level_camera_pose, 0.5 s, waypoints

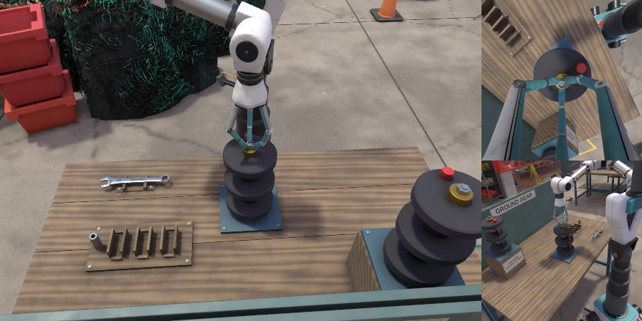R 16 681 702, 0 100 0, 89 0 46, 14, tips 0 -12 199, 11 6 199, -13 8 199. Base. Camera 971, -1 73 68, 100 1 0
R504670425500600500589500546014t500500500i500500500m500500500 B500500500

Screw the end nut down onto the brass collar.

R504670425500600500569500427000t500513496i482489492m515488493 B500501500
